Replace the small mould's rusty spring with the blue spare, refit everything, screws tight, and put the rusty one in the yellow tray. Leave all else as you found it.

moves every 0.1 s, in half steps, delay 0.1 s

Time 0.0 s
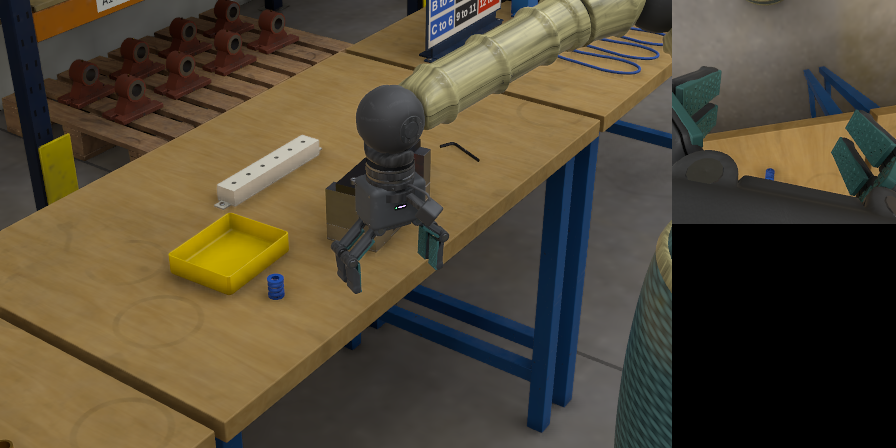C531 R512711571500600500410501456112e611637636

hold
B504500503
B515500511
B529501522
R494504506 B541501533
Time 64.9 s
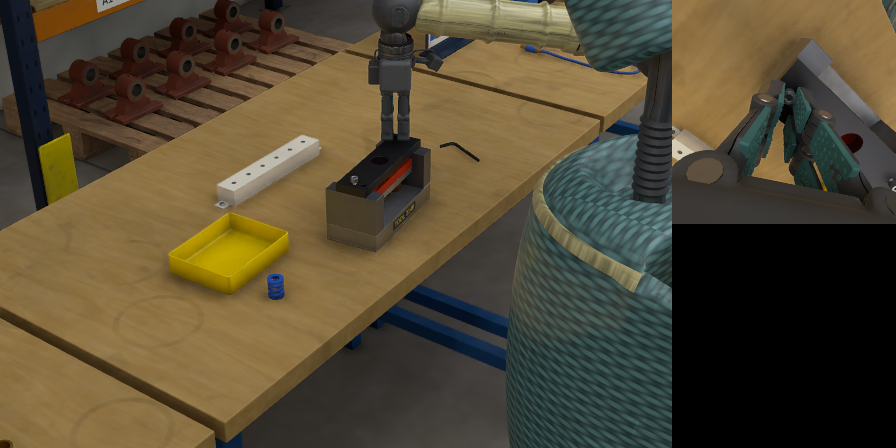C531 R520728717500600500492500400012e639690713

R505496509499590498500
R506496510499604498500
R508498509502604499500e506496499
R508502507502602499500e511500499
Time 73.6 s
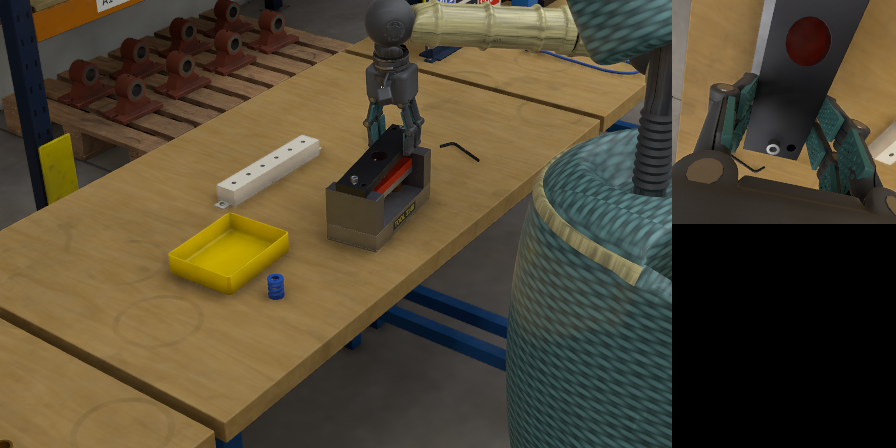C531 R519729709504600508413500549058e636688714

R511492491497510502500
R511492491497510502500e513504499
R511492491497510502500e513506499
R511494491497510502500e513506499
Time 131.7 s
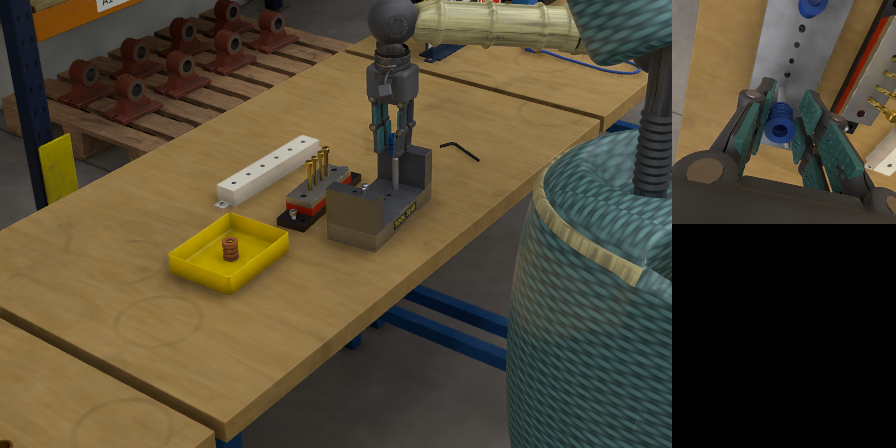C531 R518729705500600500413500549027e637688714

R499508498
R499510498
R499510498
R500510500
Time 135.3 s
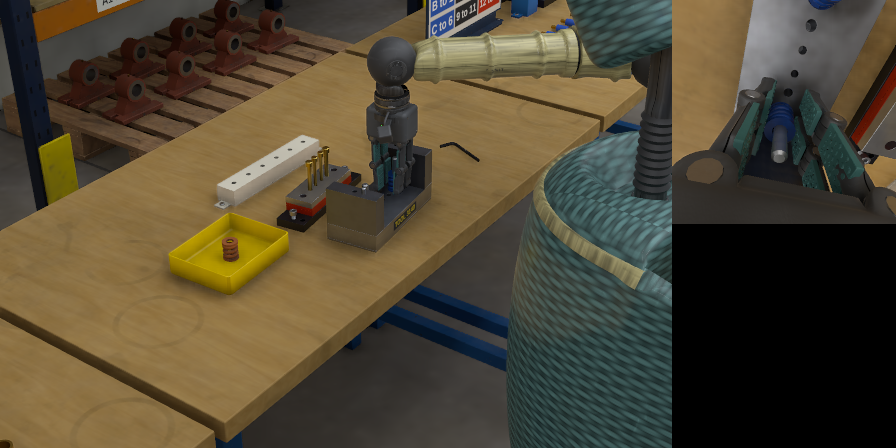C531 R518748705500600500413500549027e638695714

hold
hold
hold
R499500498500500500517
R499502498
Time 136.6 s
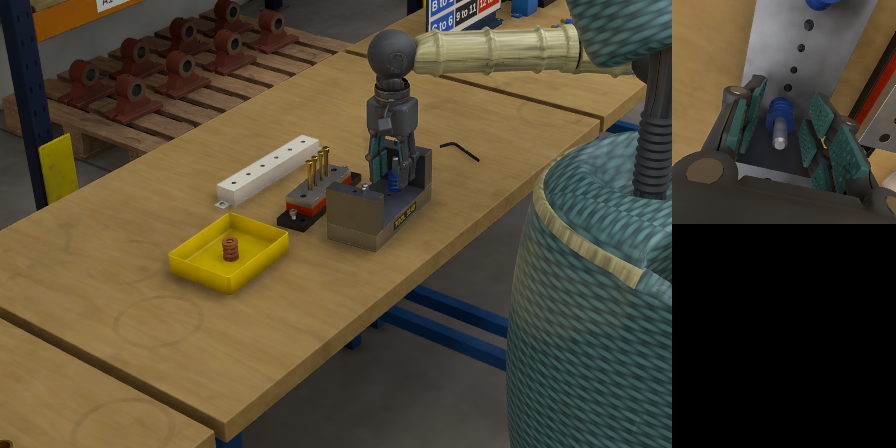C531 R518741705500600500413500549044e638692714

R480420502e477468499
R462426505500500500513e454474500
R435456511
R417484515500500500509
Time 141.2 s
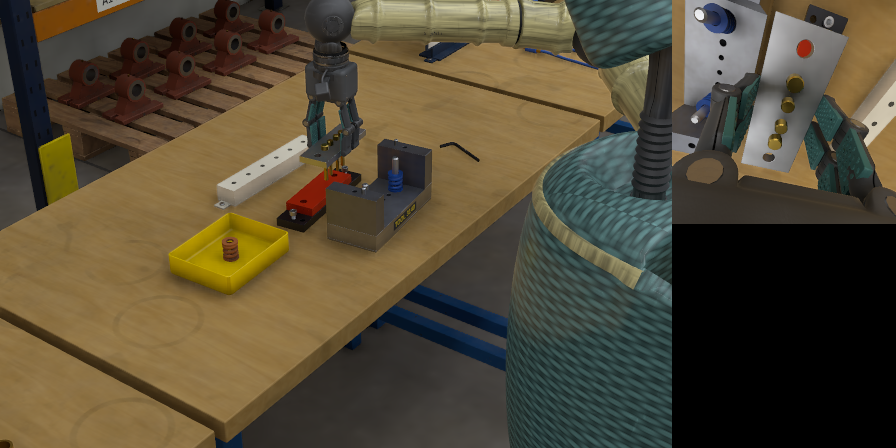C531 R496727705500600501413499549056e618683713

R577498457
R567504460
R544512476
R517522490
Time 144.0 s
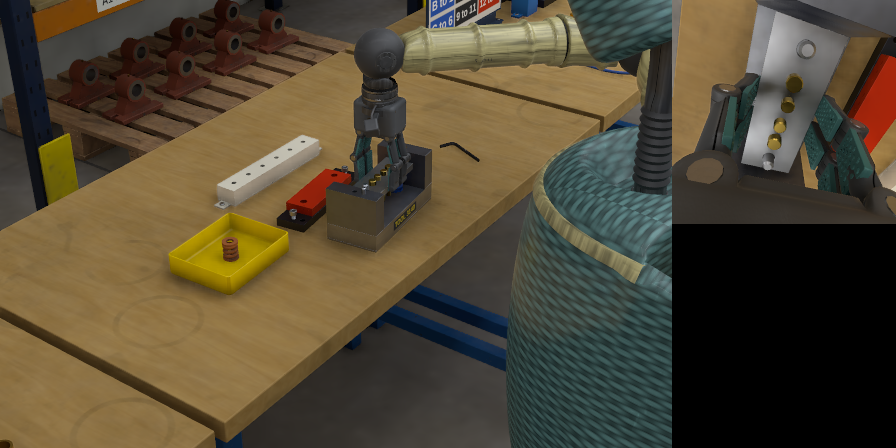C531 R512741696500600500414500550056e631689714

R501506497
R500506500
R500508500
R500510500
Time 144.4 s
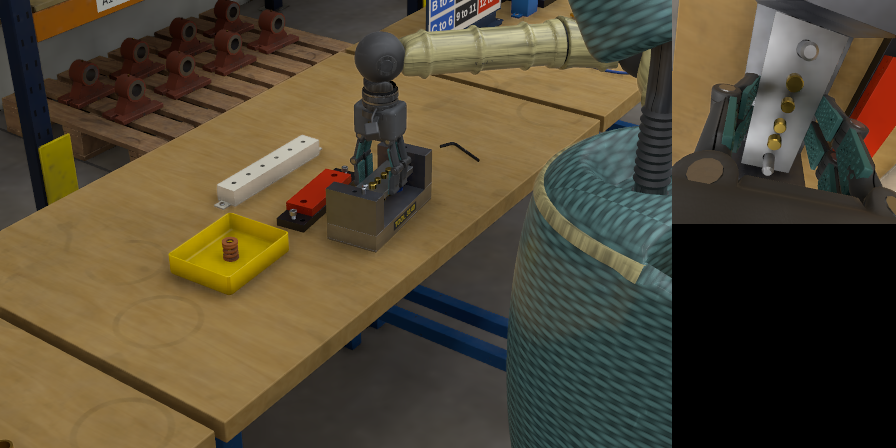C531 R513742696500600500413500550056e631689714

R500496500
hold
hold
hold
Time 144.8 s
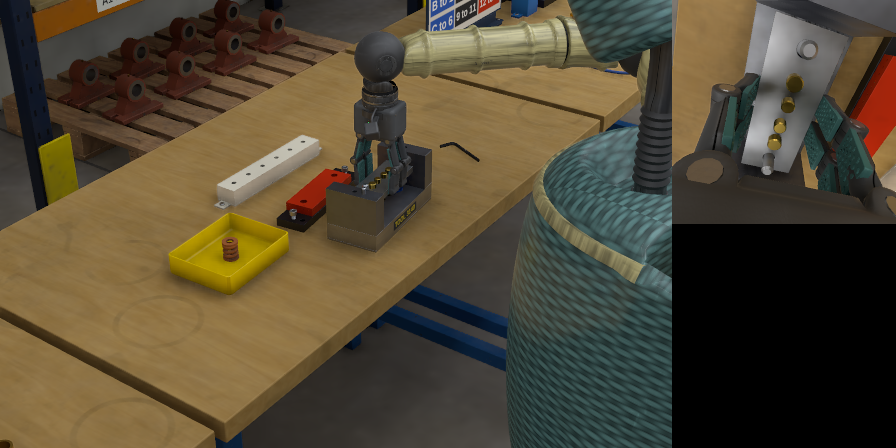C531 R513742696500600500414500550056e632689714

R499496498
hold
R499500498500500500520
hold
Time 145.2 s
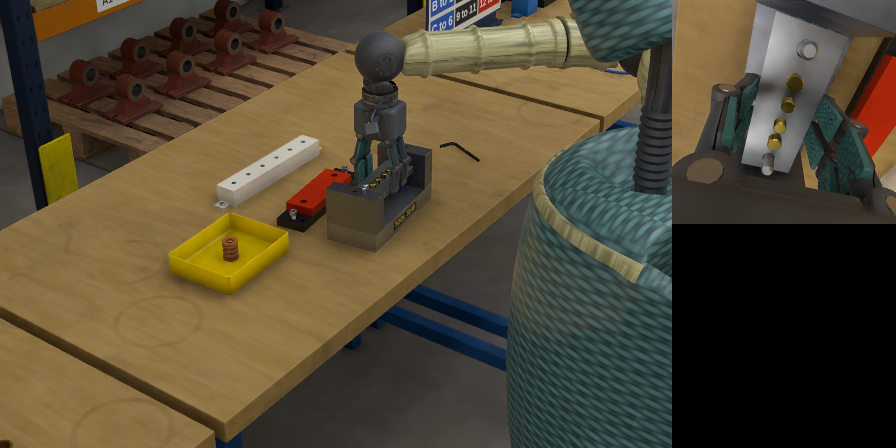C531 R513742696500600500414500550056e631689714

R499502498
hold
hold
hold
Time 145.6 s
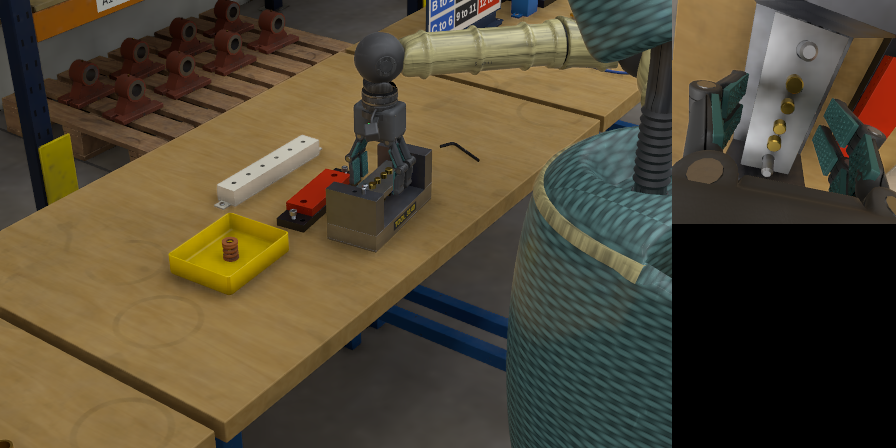C531 R512742696500600500414500550076e631689714

R502492499
R502478499
R497458499
R490436503
R475432512500498500500
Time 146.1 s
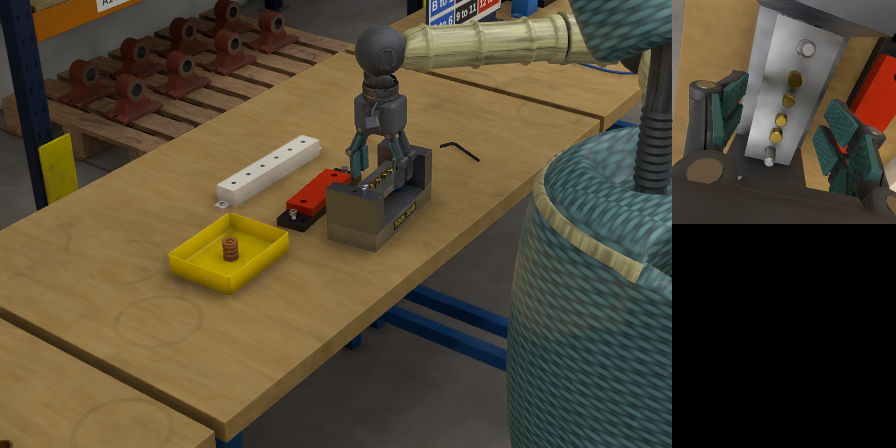C531 R512735696500600500414500550076e631685714

R448450527e449486499
R426474539
R416494547500498500500
R418504546
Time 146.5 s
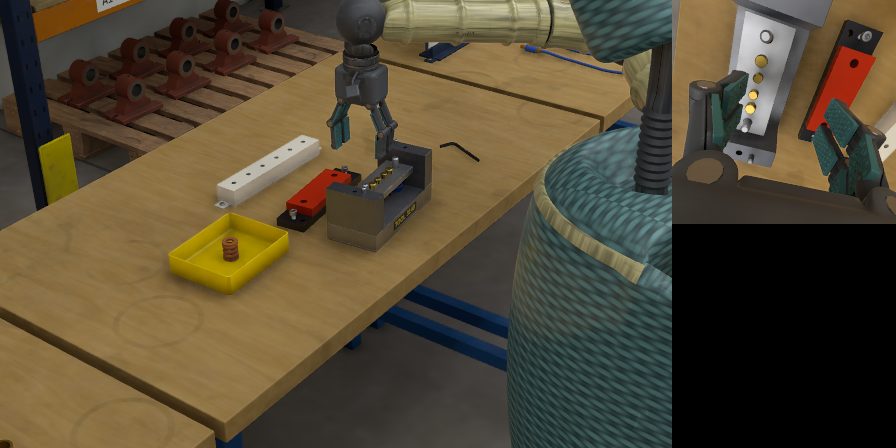C531 R500726703500600499413501549076e617682713

R421518542
R436542534
R463566521503500501500e469532499
R489570509e492536502
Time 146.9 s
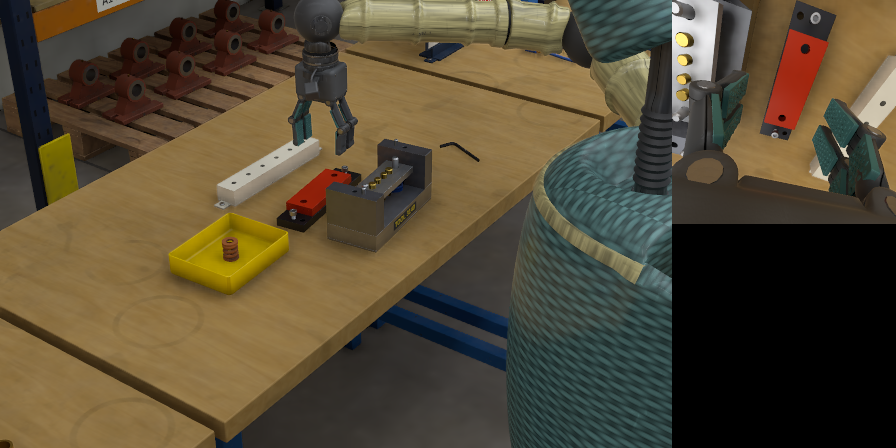C531 R485732711501600499413501549076e604685712

R498556501e499530503
R499532498
R499514498
hold
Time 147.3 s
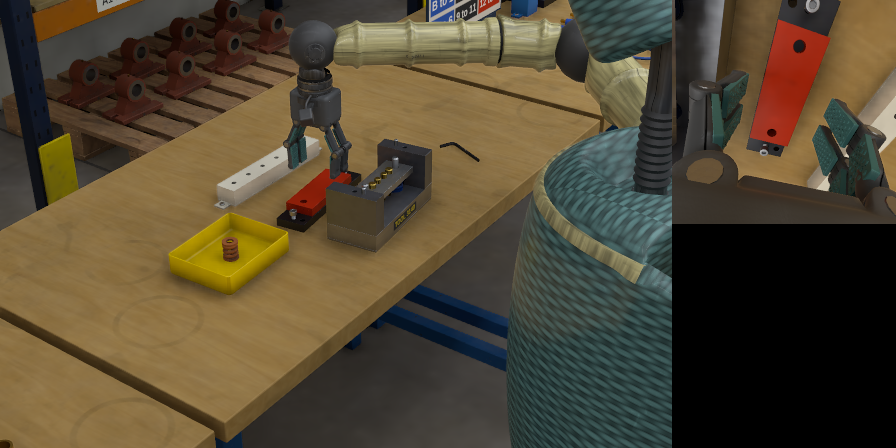C531 R484743711500600500413500549076e604689712

hold
hold
R500510500
R502524499500500500497
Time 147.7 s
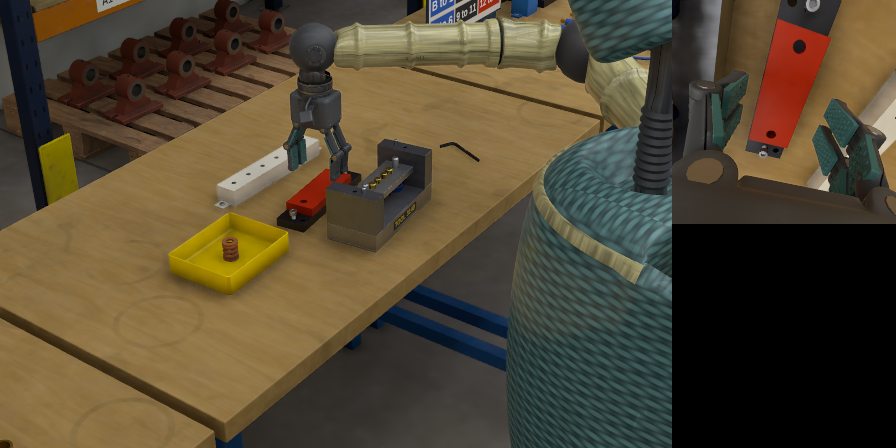C531 R484744711500600500413500549076e604690712

R503538501
R501544502
R500540500
R500530500
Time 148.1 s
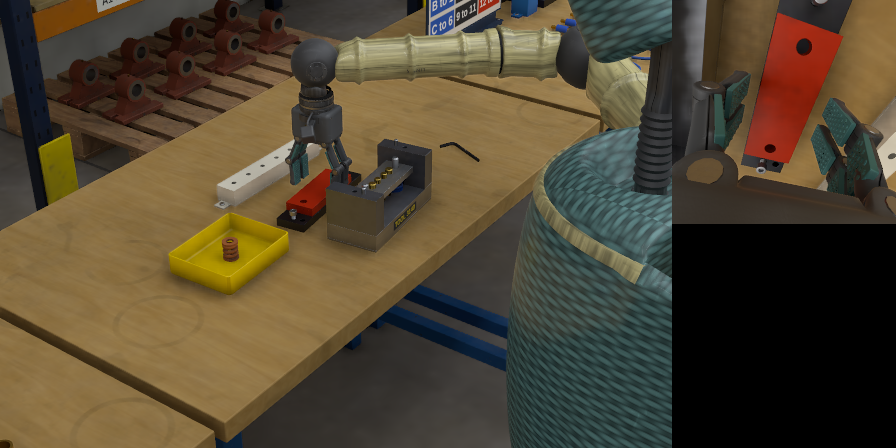C531 R484752712500600500413500549073e605693713

R500514500
hold
hold
R499498498500500500460
R499500498500500500460
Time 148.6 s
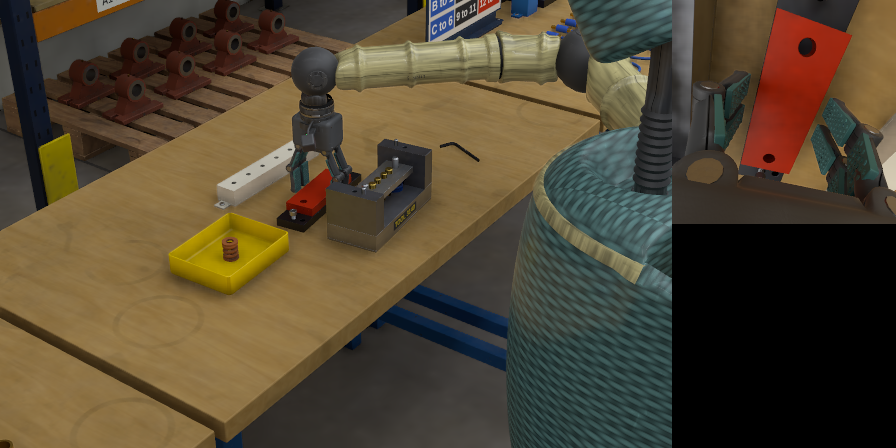C531 R484754712500600500413500549073e605694713

R499500498500500500460
R502500499500500500460
R500500500500500500490
R500500500500500500490
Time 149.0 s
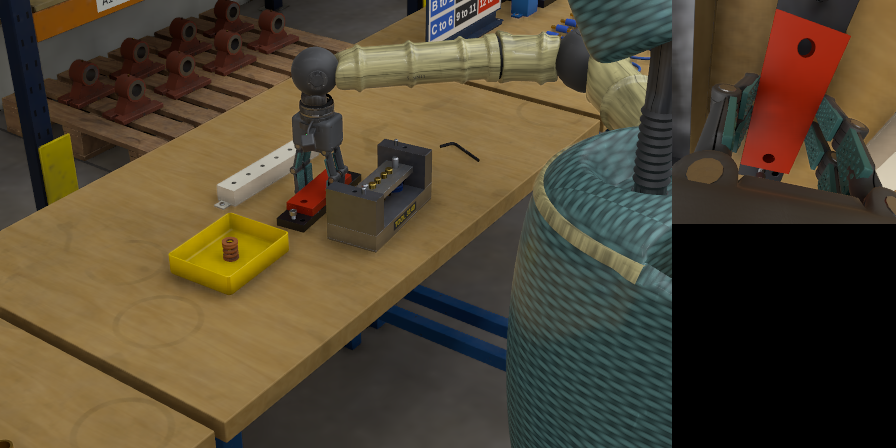C531 R484754712500600500413500549056e605694713

R499500498500500500490
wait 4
R500484500
R500466500
R499436498e502478499
R501410497
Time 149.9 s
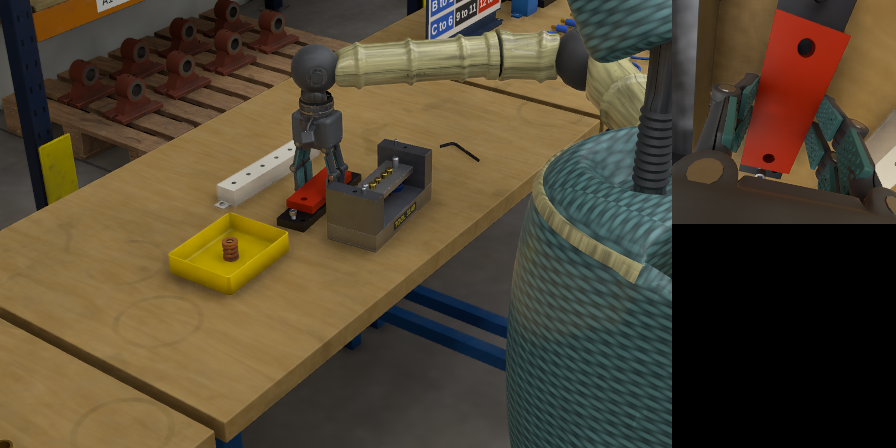C531 R484750712500600500413500549056e605692713

R506402494
R516404488
R541426475
R566450463e559488506
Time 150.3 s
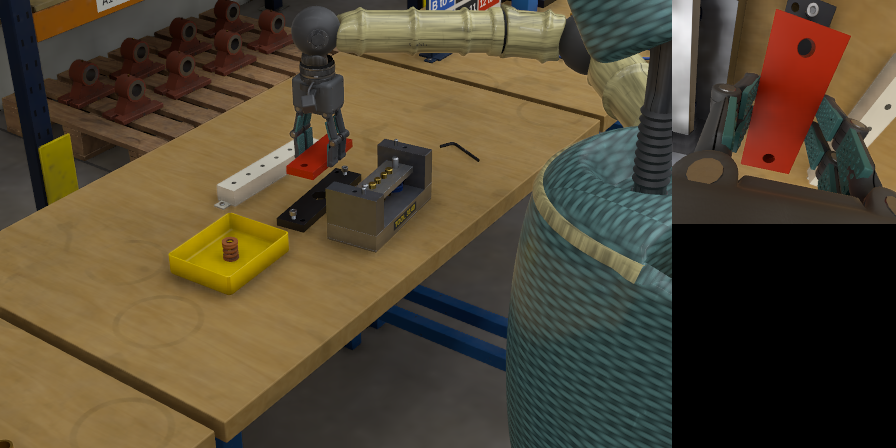C531 R487731710500600500413500549056e609682712

R578476456500502500500e573500507
R582492454
R579498453
R570500456
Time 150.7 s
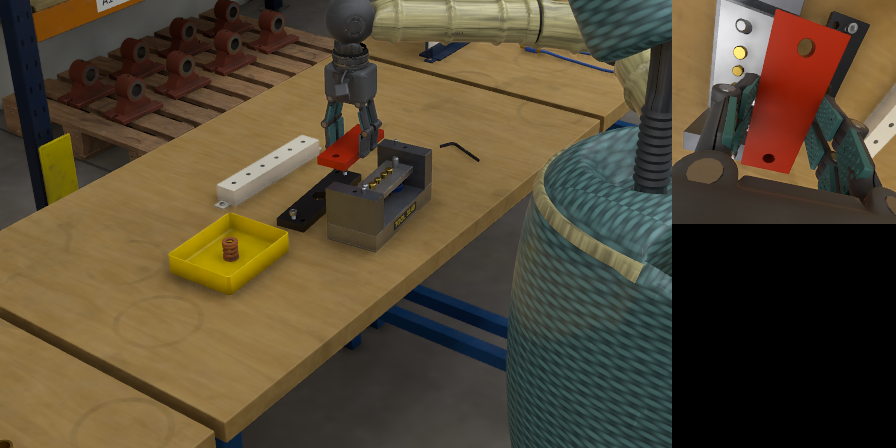C531 R504727701499600501413499549056e626682714

R546512472
R518524487
R503518496
hold
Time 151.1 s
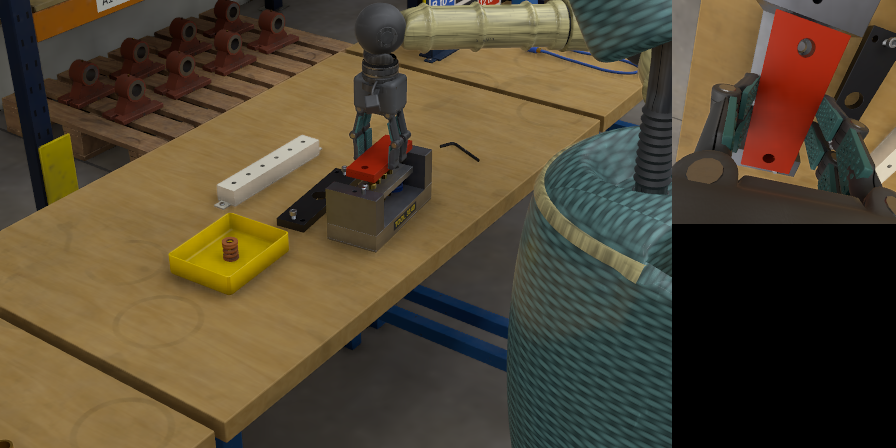C531 R512731696500600500413500549056e631684714

hold
R501494497
hold
R502498499
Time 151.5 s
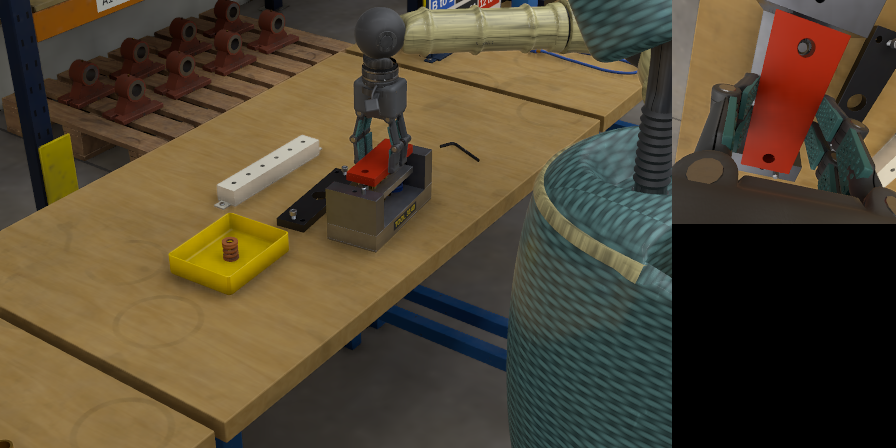C531 R513731696500600500413500549056e631684714

R502500499
R501504497
R499506498
R499506498
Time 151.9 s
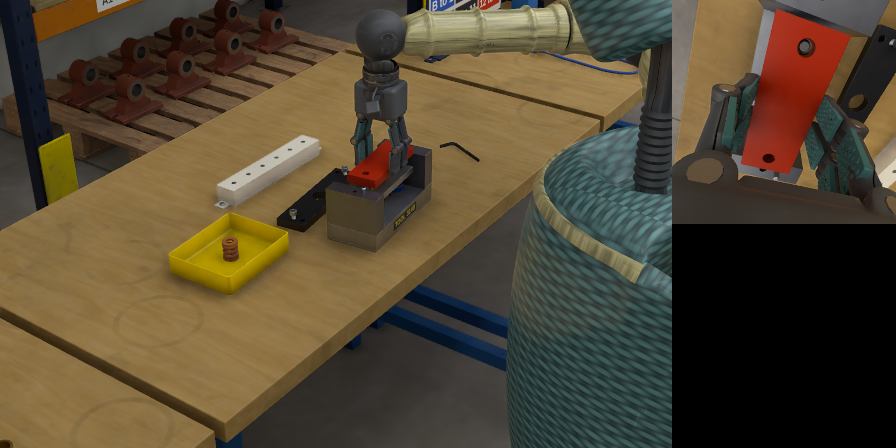C531 R513733696500600500413500549056e632684714

R499504498
R501504497e498512501
R502504499e498512501
R500506500e503506501
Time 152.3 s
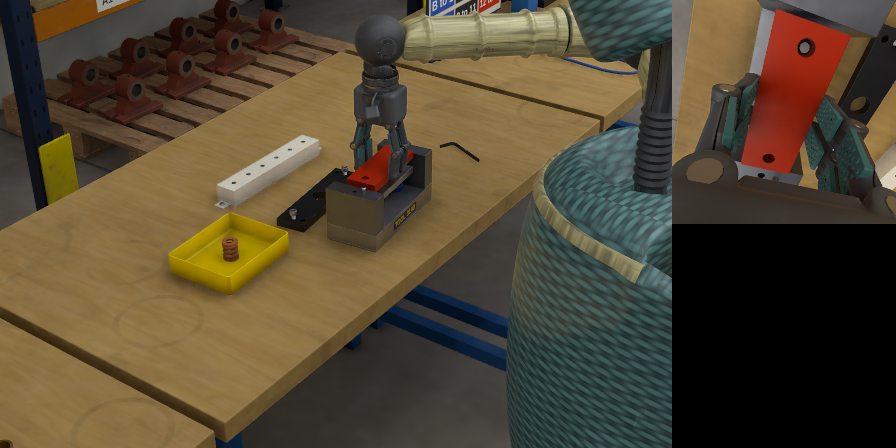C531 R513735696500600500413500550056e632687714

R499506498
R501504497
R499504498
R499504498
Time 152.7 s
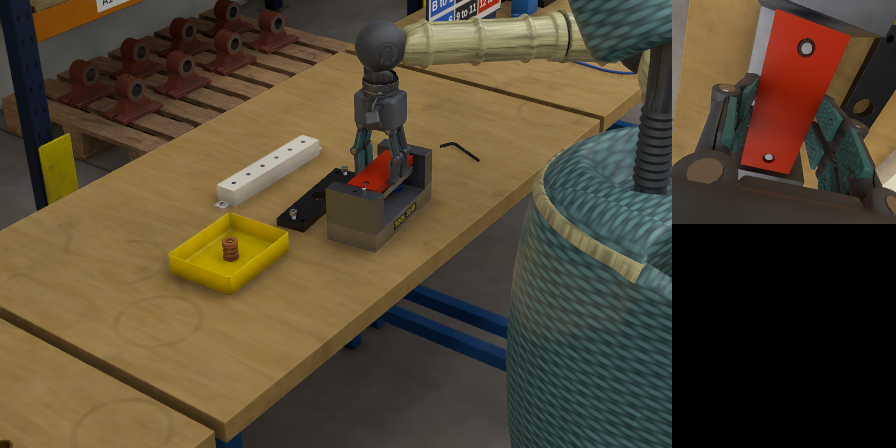C531 R513737696500600500413500550056e632687714

R499506498
R501504497
R501508497
R500510500
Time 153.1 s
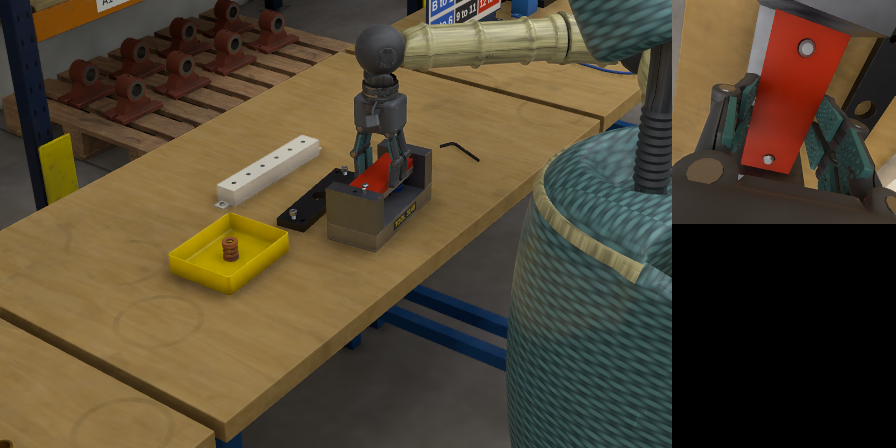C531 R513738696500600500413500550056e632688714

R500496500
hold
hold
hold
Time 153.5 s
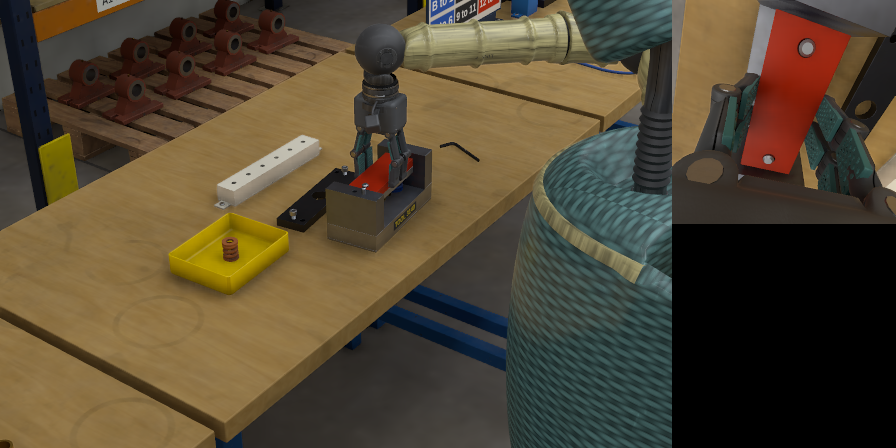C531 R513738696500600500413500549056e632687714

hold
hold
R499500498500502500520
R499502498
hold
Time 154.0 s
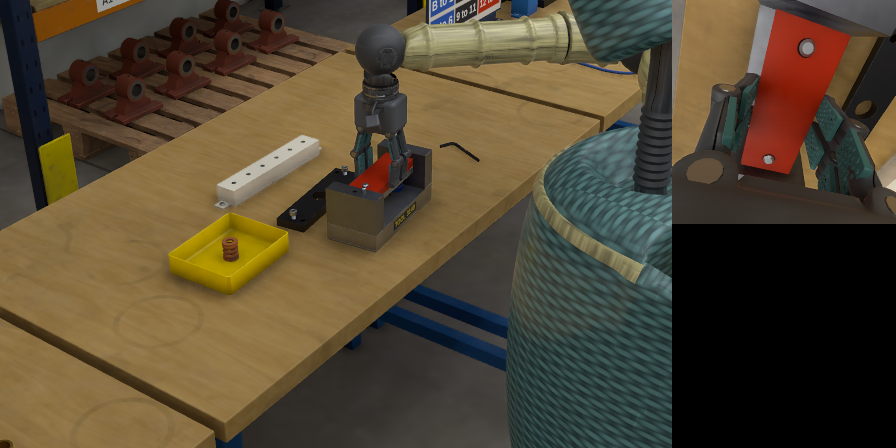C531 R513738696500600500414500550066e632687714

hold
hold
R501496497
R501484497
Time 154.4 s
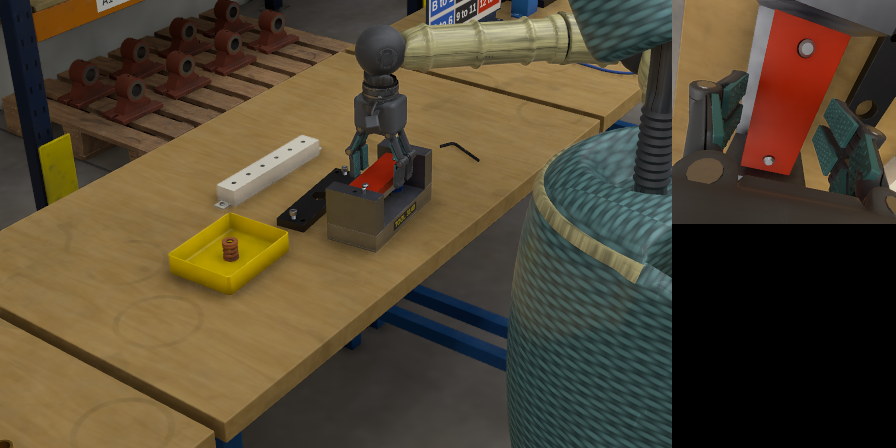C531 R513738696500600500414500550076e632687714

R498468501
R486450508
R469442515500498500500
R445458529e449486499
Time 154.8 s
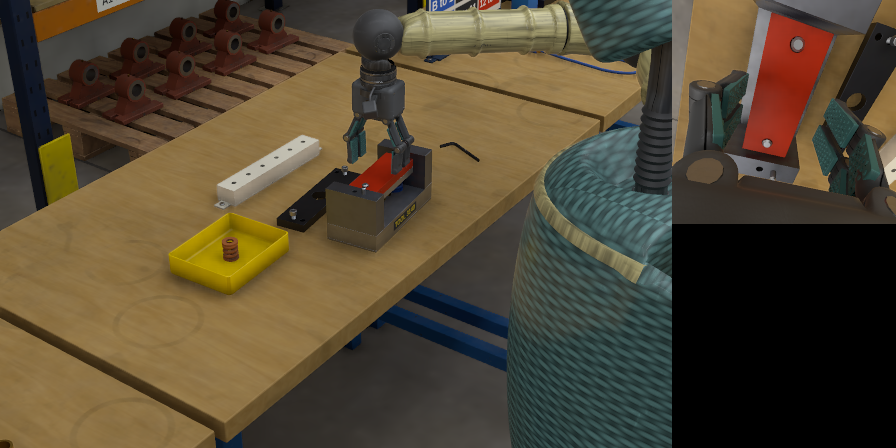C531 R510729698500600500413500550076e629683714

R426480539
R416496547
R418504546
R429526540503498501500
